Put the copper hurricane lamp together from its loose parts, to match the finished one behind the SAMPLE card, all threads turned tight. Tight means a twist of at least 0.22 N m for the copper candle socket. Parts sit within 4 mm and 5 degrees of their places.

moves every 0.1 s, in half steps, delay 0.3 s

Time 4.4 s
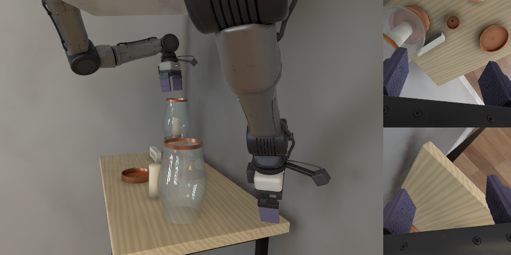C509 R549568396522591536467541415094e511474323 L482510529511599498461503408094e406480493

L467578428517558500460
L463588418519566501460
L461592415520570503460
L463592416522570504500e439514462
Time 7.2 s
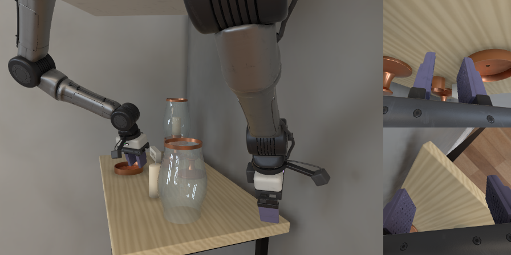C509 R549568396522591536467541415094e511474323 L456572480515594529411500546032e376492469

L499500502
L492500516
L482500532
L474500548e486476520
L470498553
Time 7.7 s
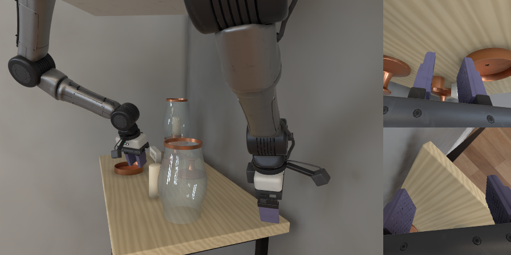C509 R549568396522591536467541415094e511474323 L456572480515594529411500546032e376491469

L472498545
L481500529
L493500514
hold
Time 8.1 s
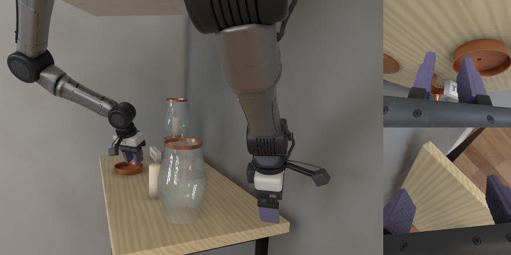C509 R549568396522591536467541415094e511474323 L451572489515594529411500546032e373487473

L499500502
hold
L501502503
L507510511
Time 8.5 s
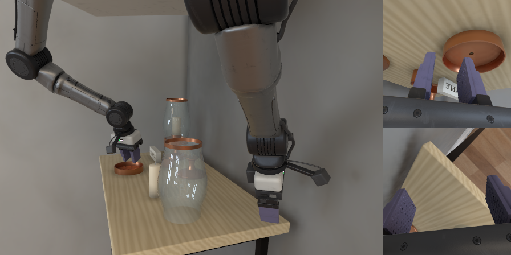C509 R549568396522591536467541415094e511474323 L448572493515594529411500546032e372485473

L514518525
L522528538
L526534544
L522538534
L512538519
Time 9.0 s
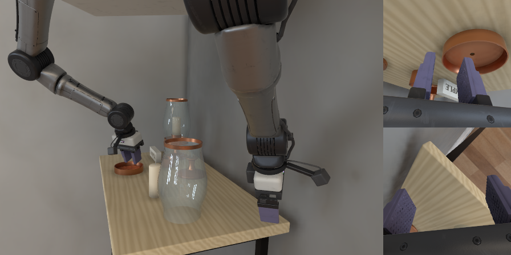C509 R549568396522591536467541415094e511474323 L449574495515594529411500546032e374486474

L504534506e525510501
L501528503
hold
L500506500
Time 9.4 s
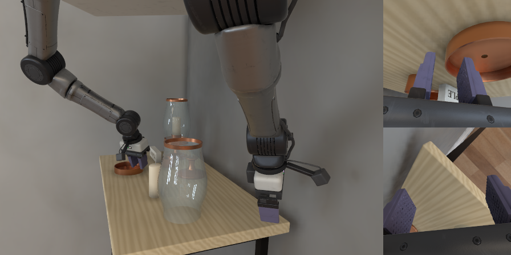C509 R549568396523591536467542415094e511474323 L453582502515594529411500546032e382490476

hold
hold
L500500500500500500468
hold
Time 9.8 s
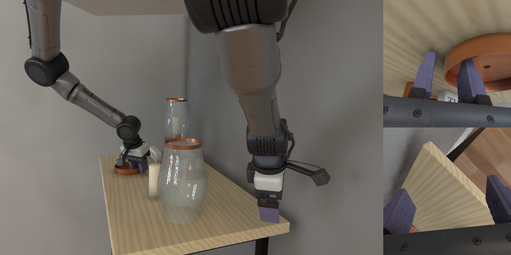C509 R549568396522591536467541415094e511474323 L453585503515594529411500546032e384490476

hold
hold
hold
hold
hold
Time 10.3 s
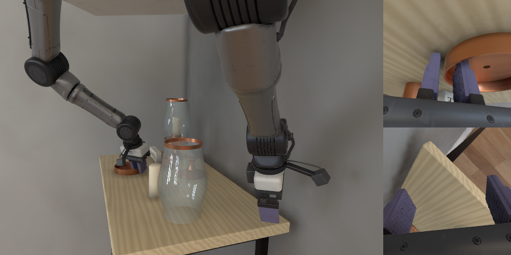C509 R549568396522591536467541415094e511474323 L453586503515594529411500546016e384491476

hold
L500496500
L503476499
L509452499500502500500
L538432501500512500500
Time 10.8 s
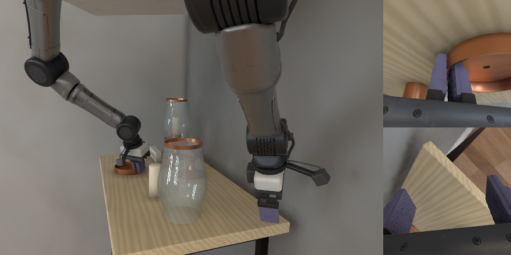C509 R549568396522591536467541415094e511474323 L453586502515594529411500546007e384491476

L570424501500522500500
L603428498500528500500e553480547
L613438495500532500500e571482550
L608448496500532500500e576484543
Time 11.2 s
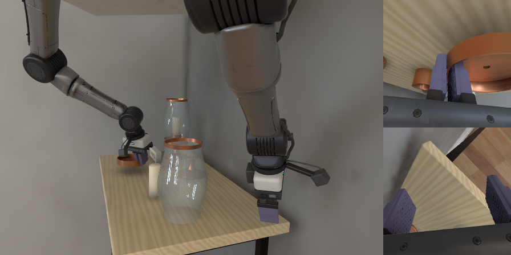C509 R548568396522591536467541415094e511474323 L458575502517594528414500551007e382488478

L591454496500526500500
L567466497500520500500
L543478499500512500500
L519490501500506500500
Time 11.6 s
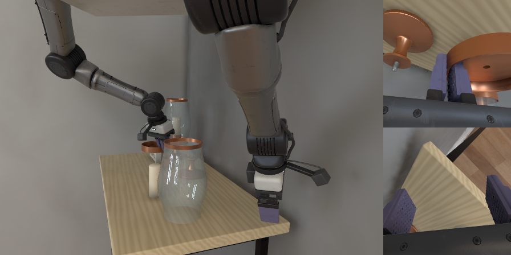C509 R549568396523591536467541415094e511474323 L480563502523594524427500568007e394484487

L506496500
hold
hold
L519502490
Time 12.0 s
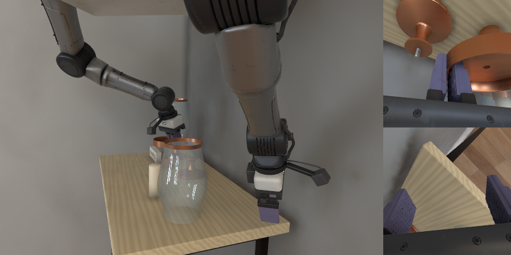C509 R549568396523591536467541415094e511474323 L488559502525594522433501574007e402482491

L542504479
L568504468e562516493
L579504461e574518489
L579506459e578518485
L574506462
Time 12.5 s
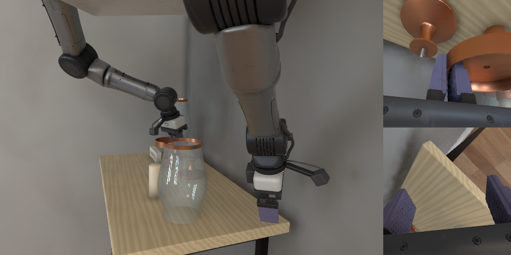C509 R548568396522591536467541415094e511474323 L492559500525594522432501574007e405484490

L553508473
L532512484
L513514494
L504514500
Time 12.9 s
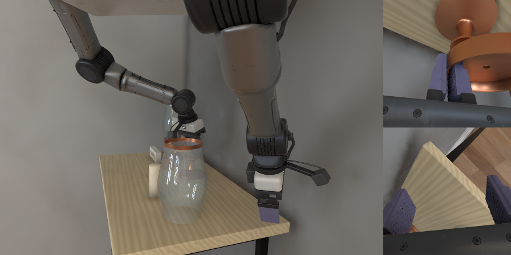C509 R549568396523591536467541415094e511474323 L508561492525594522432501574007e421487487

L500512500
L498512499
hold
L500502500
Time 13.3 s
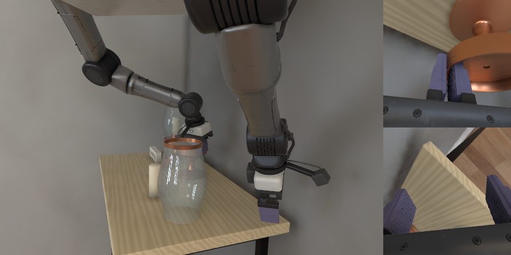C509 R549568396523591536467541415094e511474323 L513563490525594522432501574007e425489485

hold
hold
L500510500
L500520500
L500518500
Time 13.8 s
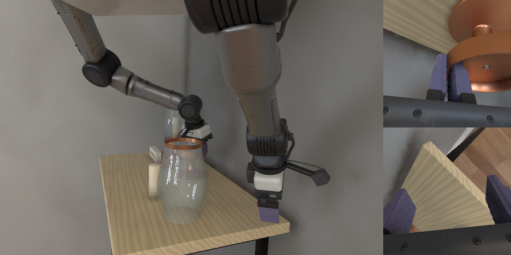C509 R549568396522591536467541415094e511474323 L512565490525594522432501574007e426490484

hold
hold
hold
L500498500502500501540
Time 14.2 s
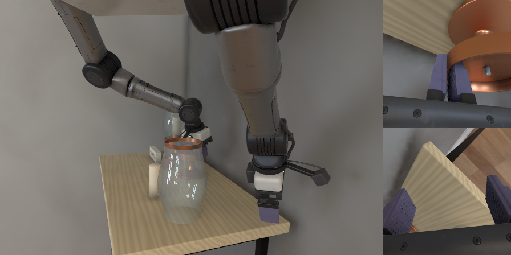C509 R549568396522591536467541415094e511474323 L513568490525594522432501574007e426491483

L500498500500500500540
L500498500500500500540
L499498502500500500540
L500500500500500500540
L500496500500500500533
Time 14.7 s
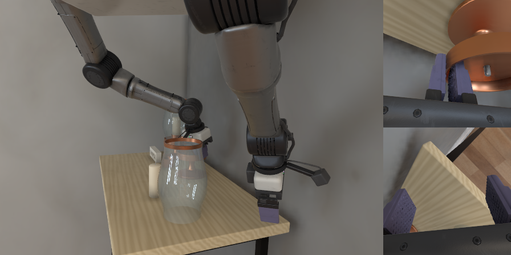C509 R549568396522591536467541415094e511474323 L513568490525594522432500574013e427491483

L500478500
L494456504499498502500
L471450526490482503500e470476529
L442458551482466504500e452474531
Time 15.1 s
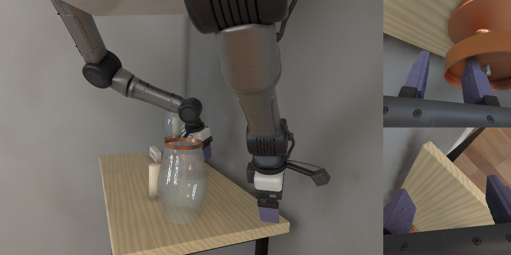C509 R549568396522591536467541415094e511474323 L513567490525594522432500574047e426491483

L418474576478454507500e437478526
L405492584478450509500e436482517
L401510589477444511500e443486511
L404522586477442511500e458492504
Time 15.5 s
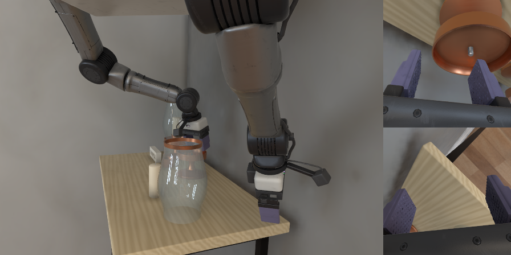C509 R549568396522591536467541415094e511474323 L507558495521596519424504565064e420487488

L423542569481444512500e487506495
L445560545482448513500e514516486
L471560521488462510500e530520483
L490546505493476508500e529516485
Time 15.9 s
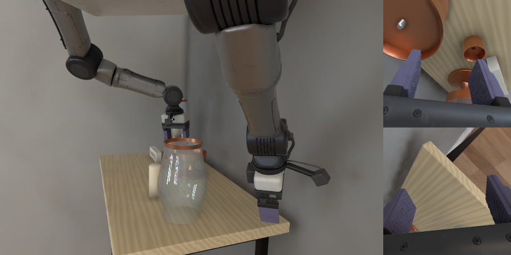C509 R548568396522591536467542415094e511474323 L487559513509599508405506530064e409484490

L500524500
L503510499
hold
hold
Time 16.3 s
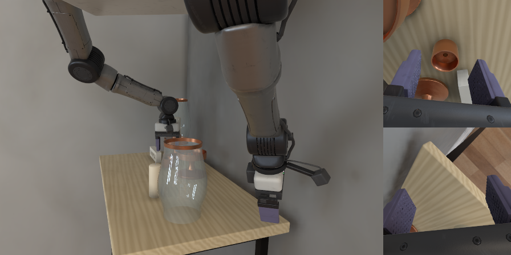C509 R549568396523591536467541415094e511474323 L479570519501600500400501502064e413487487

L500516517
L500534534
L501546532
L501548520
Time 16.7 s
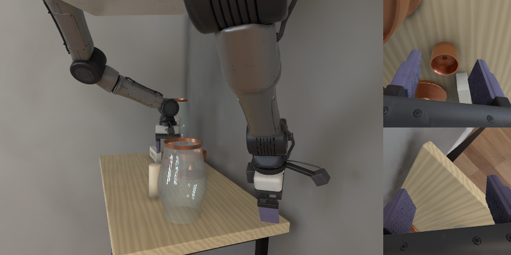C509 R549568396522591536467541415094e511474323 L479572519500600500400500501064e414488487

L499546508
L500538504
L500522500
L500508500
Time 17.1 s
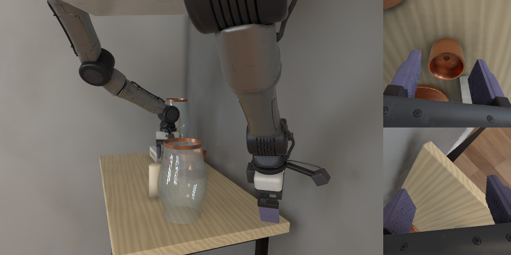C509 R549568396523591536467541415094e511474323 L479580524500600499400500501064e423490485

hold
hold
L502500501500498500460
L500500500500498500460
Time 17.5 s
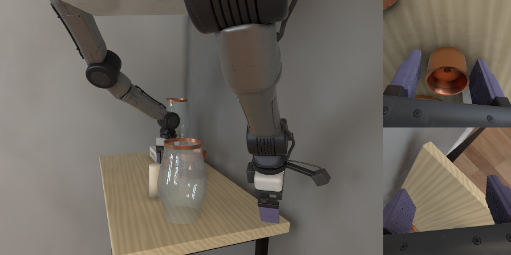C509 R549568396523591536467541415094e511474323 L479585525500600500400500501064e428491483

L500500500500500500460
L498500499500500500460
L500500500500500500460
L500500500500500500490
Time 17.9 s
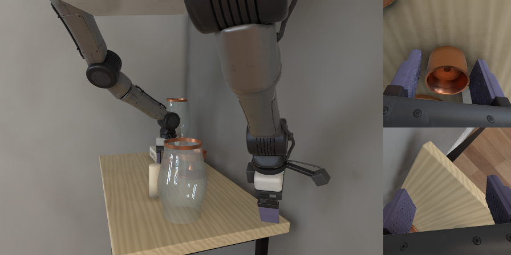C509 R549568396522591536467541415094e511474323 L479585525500600500400500500060e428491483

L500496500500500500490
L502478501500498500490
L503454497500494500500
L509428488500472500500e443482526
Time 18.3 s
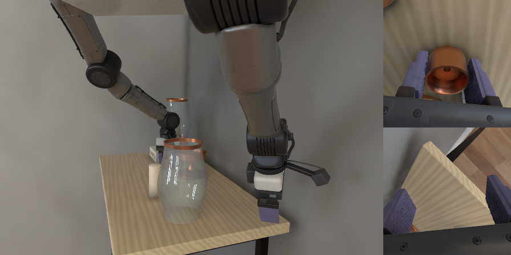C509 R549568396522591536467541415094e511474323 L479585525500600500400500500048e428491483

L516412474500446500500
L526416465500426500500
L531428458498416499500
L532444454498412499500
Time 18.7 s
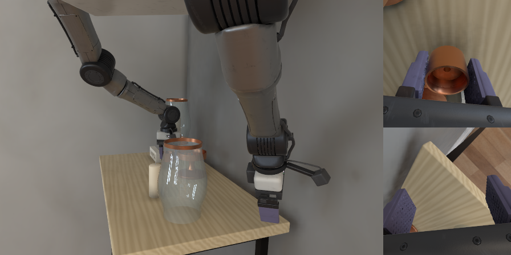C509 R549568396522591536467541415094e511474323 L480577524500600500400500492048e420489486

L533456452500412500500e501518481
L537472448500414500500e512522474
L540484445500416500500e521530467
L537500446500424500500e525534462
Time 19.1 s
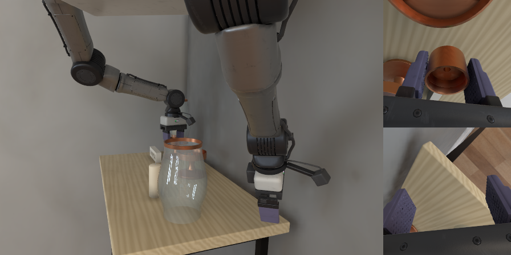C509 R549568396522591536467541415094e511474323 L485561516500600500421500439048e414490485

L532508454500434500500e525530462
L525510467500452500500
L517508477500468500500e518522470
L509504488500484500500e510516480
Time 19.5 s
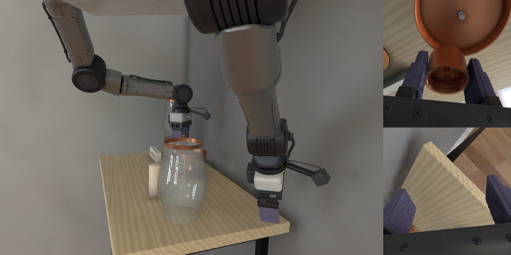C509 R549568396523591536467541415094e511474323 L493558505500600500468500405048e417495479

hold
hold
L499500502500500500500
L502500501
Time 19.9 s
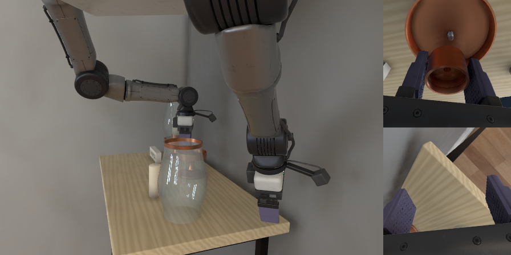C509 R549568396523591536467541415094e511474323 L497559500500600500493500400048e421500473

L515504499
L529508498
L530512499
L523516500
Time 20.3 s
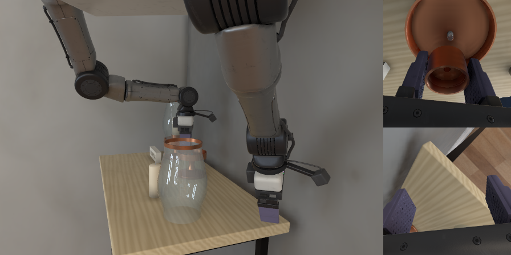C509 R549568396522591536467541415094e511474323 L497559500500600500494500400048e421500473

L513518500
L506518500
L500516500
L497514501500508500500
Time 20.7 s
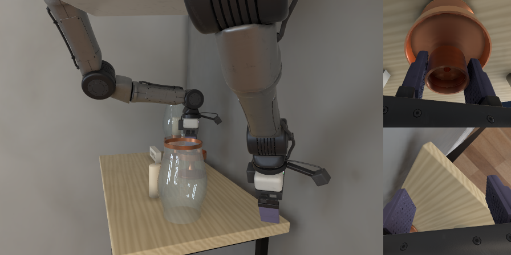C509 R549568396523591536467541415094e511474323 L502562500500600500494500400048e427500472

L500510500500548500500
L500504500500590500500e497478531
L499502502500614500500
L499502502500620500500
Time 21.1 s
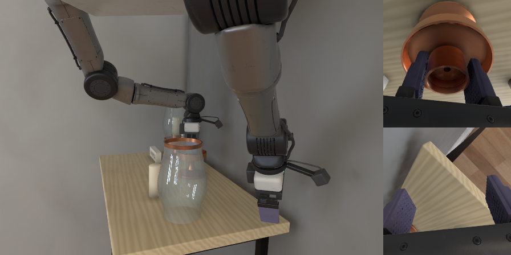C509 R549568396522591536467541415094e511474323 L503565500500600500492500400048e429500471

L501502503500620500500e501470537
L501502503500620500500
L501502503500622500500
L501502503500622500500e506470530
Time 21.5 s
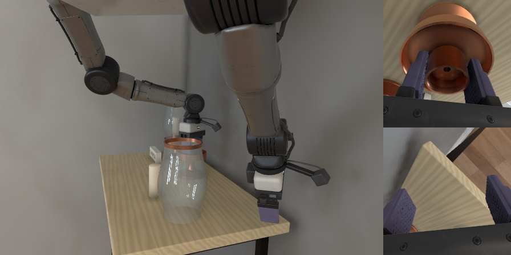C509 R549568396522591536467541415094e511474323 L503566500500600500428500431048e428495478

L501502503500620500500
L501502503500620500500
L501502503500620500500e512470524
L501502503500622500500
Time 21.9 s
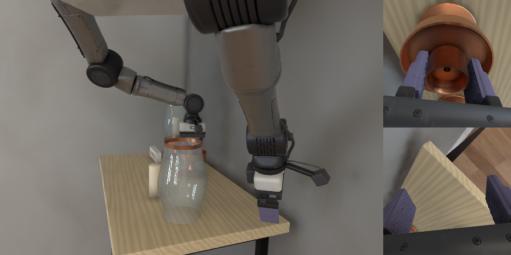C509 R548568396522591536467541415094e511474323 L503566500500600500400500510048e429489484

L501502503500620500500
L501502503500620500500e514474520
L502502501500620500500
L502502501500620500500
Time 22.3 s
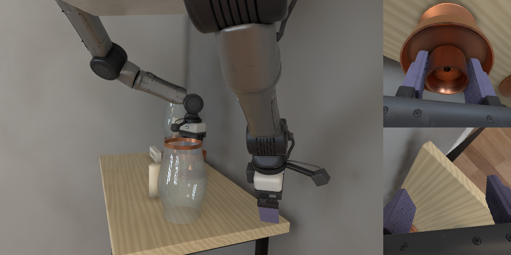C509 R548568396522591536467541415094e511474323 L503566500500600500442500582048e431483490

L502502501500622500500e516474515
L502502501500622500500
L502502501500620500500
L502502501500620500500e517478511
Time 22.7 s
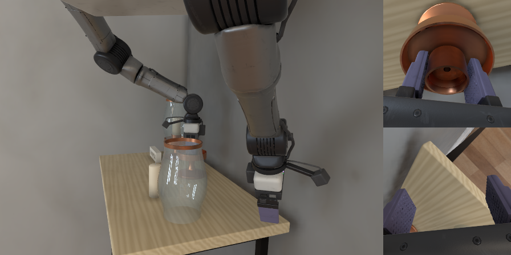C509 R548568396522591536467541415094e511474323 L503566500500600500523500597048e433478493

L502502501500622500500
L502502501500622500500
L500502500500620500500e518480509
L500502500500620500500
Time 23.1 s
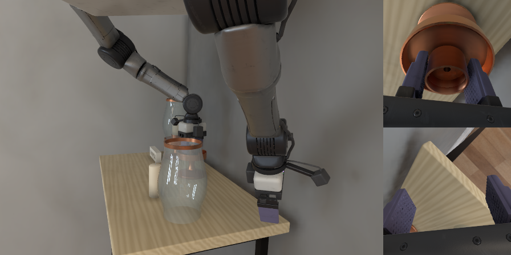C509 R548568396522591536467541415094e511474323 L503566500500600500589500546048e436473496

L500502500500620500500
L500502500500620500500
L500502500500620500500e518482504
L500502500500612500500
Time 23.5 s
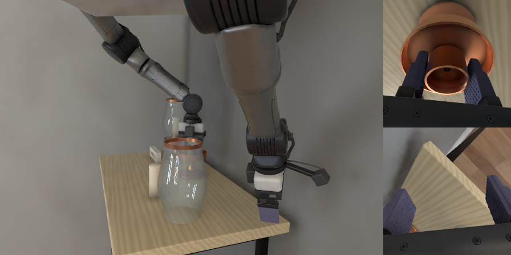C509 R549568396522591536467542415094e511474323 L503566500500600500593500463048e439469498

L500502500500574500500
hold
hold
hold
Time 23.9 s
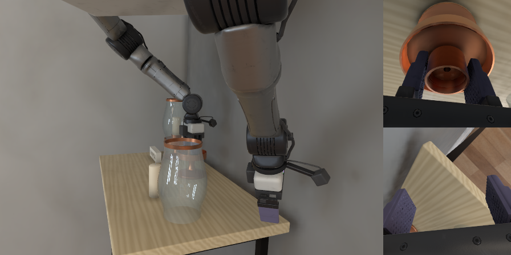C509 R549568396522591536467541415094e511474323 L503566500500600500534500406048e442466499

L500502500500500500510
L500502500500500500508
hold
hold
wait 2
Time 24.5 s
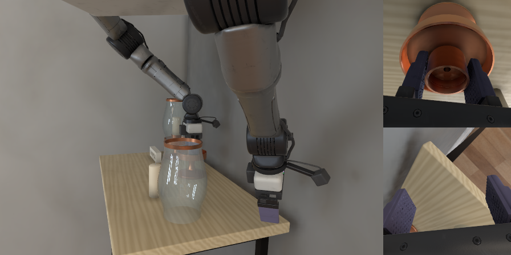C509 R549568396522591536467541415094e511474323 L503566500500600500521500402048e442465499

L500500500500474500500
L500498500500430500500
L500498500500398500500e490508498
L500498500500386500500
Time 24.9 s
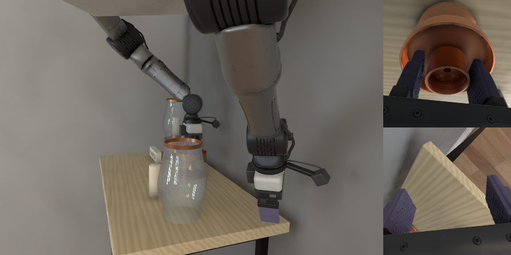C509 R549568396522591536467541415094e511474323 L503566500500600500523500403056e442465499

L499498502500384500500
L498500499500382500500
L501500498500382500500e489516494
L502500501500384500500
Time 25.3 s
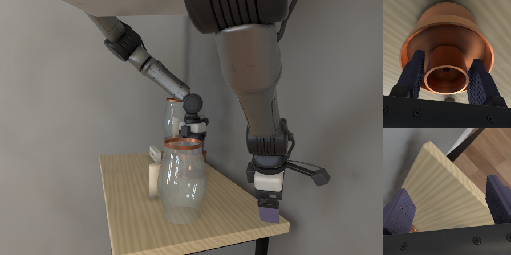C509 R549568396522591536467541415094e511474323 L503566500500600500581500441056e440467499

L501500503500384500500
L498502499500384500500
L498500499500384500500e488518491
L500500500500384500500
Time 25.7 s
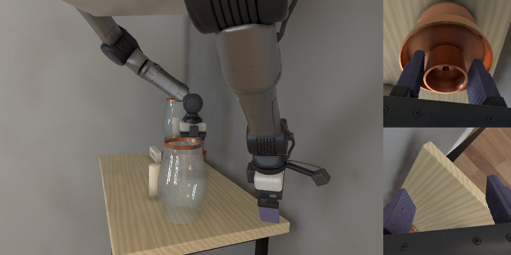C509 R549568396523591536467542415094e511474323 L503566500500600500598500521056e437471497

L500500500500384500500
L501502498500384500500
L500500500500384500500e490522488
L500500500500384500500
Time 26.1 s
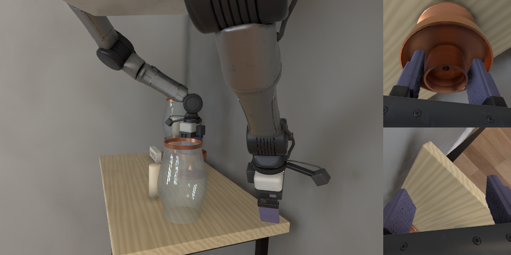C509 R549568396522591536467542415094e511474323 L503566500500600500550500587056e434475495

L500500500500384500500
L500502500500384500500e490524481
L500502500500384500500
L500500500500384500500
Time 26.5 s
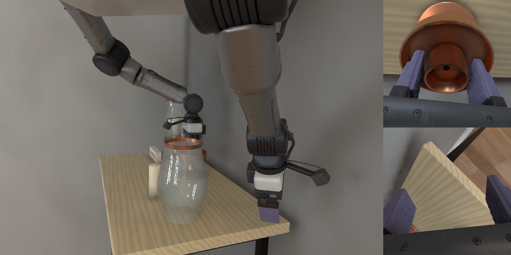C509 R549568396522591536467542415094e511474323 L503566500500600500470500595056e432481492

L500500500500384500500
L500500500500384500500e494524476
L500500500500384500500
L500500500500384500500
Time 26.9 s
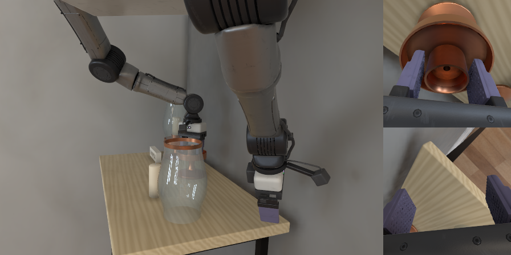C509 R549568396522591536467541415094e511474323 L503566500500600500409500541056e430486487

L501500498502408501500
L501500498502454501500
L502500501500488500500e499498502
hold
